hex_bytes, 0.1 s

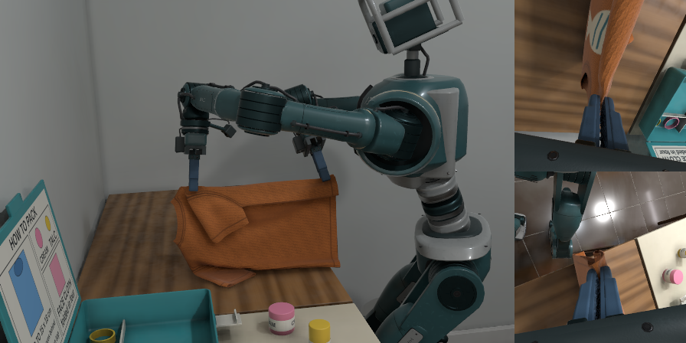R 150 366 1382, 28 85 -44, 1 -46 -89, 3. L -161 365 1332, -7 97 -22, 16 -21 -96, 4. Base. Camera 579, -1 24 97, 100 3 0

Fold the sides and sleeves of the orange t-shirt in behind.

7FA7E380A8157F77FDFEA8037E3818800800800FCC800800800
